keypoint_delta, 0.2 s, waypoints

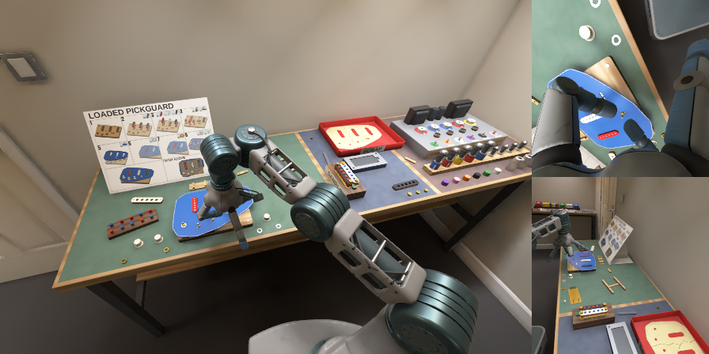R -122 576 432, -7 99 12, -86 0 -50, 21, tips 0 -20 127, 124 0 138, 0 20 128, -124 0 138. Base. Head -3 44. Camera 652, 0 69 72, 100 0 0

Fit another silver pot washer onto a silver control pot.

R557503502502499500501499503t500500500i500500501m500500500r500500500 B500500500 E500500
